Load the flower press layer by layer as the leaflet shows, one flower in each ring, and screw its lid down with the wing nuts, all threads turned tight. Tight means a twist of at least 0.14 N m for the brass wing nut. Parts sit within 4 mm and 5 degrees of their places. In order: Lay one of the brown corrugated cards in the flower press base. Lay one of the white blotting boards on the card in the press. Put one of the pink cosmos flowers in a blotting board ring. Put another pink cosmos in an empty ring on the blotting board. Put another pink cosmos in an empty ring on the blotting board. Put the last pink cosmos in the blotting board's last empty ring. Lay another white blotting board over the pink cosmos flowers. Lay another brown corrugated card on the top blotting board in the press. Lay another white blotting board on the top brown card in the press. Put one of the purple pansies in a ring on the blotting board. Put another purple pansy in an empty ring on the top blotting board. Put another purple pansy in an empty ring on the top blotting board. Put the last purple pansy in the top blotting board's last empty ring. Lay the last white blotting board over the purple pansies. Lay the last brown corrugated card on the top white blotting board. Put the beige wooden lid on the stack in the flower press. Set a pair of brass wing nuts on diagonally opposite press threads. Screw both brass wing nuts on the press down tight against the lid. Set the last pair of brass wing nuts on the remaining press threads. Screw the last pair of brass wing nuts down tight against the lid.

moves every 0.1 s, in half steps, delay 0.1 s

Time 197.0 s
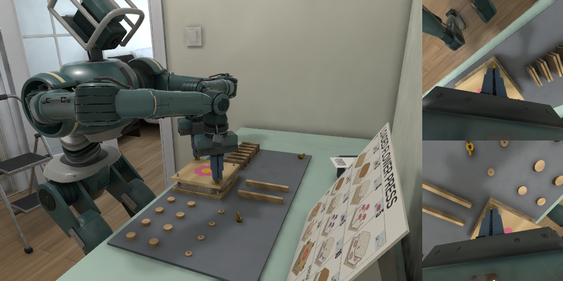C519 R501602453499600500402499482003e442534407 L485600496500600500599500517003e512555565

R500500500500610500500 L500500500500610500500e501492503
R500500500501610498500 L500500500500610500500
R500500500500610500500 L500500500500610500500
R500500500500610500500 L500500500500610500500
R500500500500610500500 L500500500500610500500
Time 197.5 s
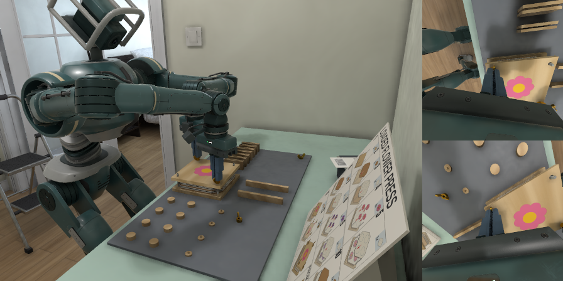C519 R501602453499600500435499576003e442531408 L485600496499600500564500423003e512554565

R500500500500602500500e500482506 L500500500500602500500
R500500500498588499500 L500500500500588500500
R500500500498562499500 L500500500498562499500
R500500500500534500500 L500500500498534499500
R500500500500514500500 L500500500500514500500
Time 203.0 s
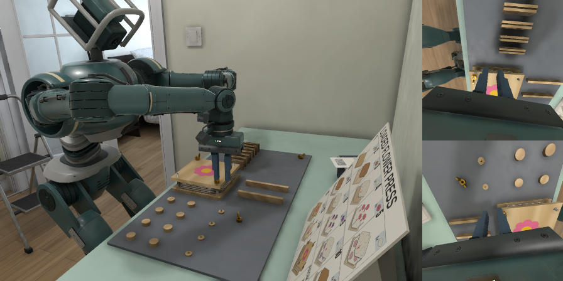C519 R505598443500600500404500529020e440532406 L503593501499600500582500443020e512551573

R521516448500468500500 L606500526501520498500
R522524451500468500500 L606502526501520498500
R522532451498468499500e506514502 L606504526501520498500
R522534453498468499500 L604506526500520500500e501492498
R518534456500468500500 L604510526500520500500e501492492
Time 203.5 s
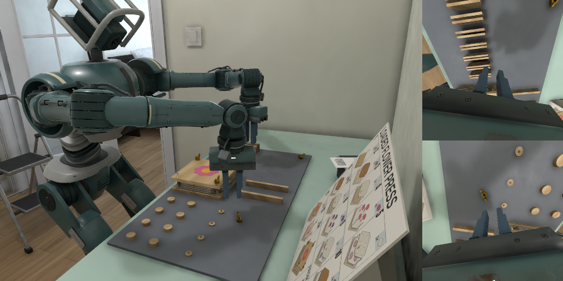C519 R511605429500600500400500499020e440536405 L532593508499600500570500428020e512550579

R516532461500472500500 L602516525501520498500
R510520476500484500500 L602524525501520498500
R504506491 L602530525501522498500
L597538523501522498500
L594542519501520498500
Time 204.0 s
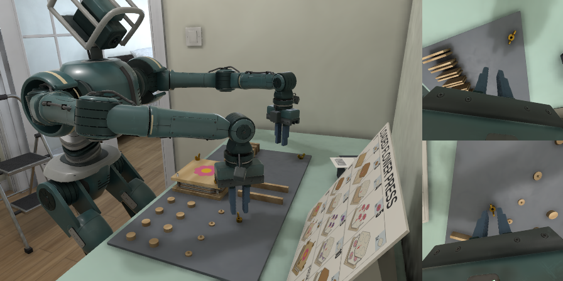C519 R514610422500600500402500482020e442540406 L561599515499600500555500416020e512550573

L580540516500516500500
L564536513500514500500
L540526508501510498500
hold
hold
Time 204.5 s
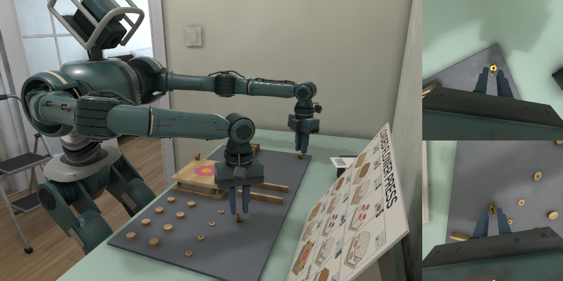C519 R514610422500600500402500483020e442540406 L578608519499600500544501410020e512552554

L501500498
hold
hold
R500506500 L499506497498502499500
R500516500500498500500 L499516497498504499500
R502520501 L499520497500504500500
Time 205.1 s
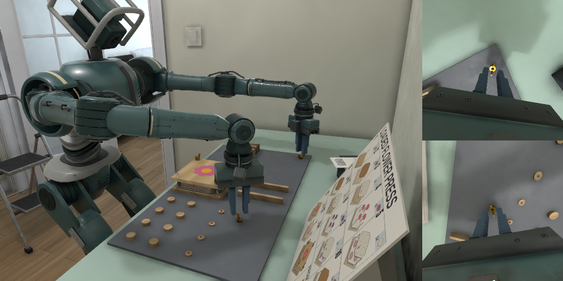C519 R514611422500600500402500483020e442540406 L578609519500600499543500410020e512552554

R502518501 L499518497
R500512500 L500512500
hold
hold
R500500500500500500480 L500500500500500500480
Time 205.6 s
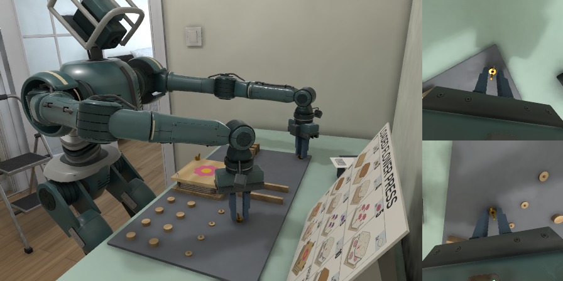C519 R514614422500600500402500482020e442542406 L578612519500600500542500409020e512554554

hold
hold
hold
hold
hold
R486474514500506500500 L483474489500494500500
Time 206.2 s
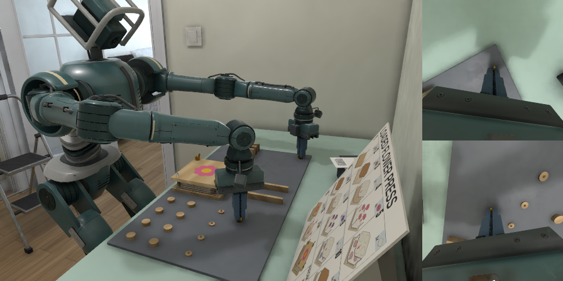C519 R514614422500600500402500482003e442542406 L578612519500600500542500409003e512554554

R471450529500512500500 L464452477500488500500
R455446546498518499500 L444450468500482500500
R443460559500524500500 L428464459500476500500e502490548
R437468563500526500500 L420470454500474500500e503486534
R435468564502528501500 L418470453499472502500
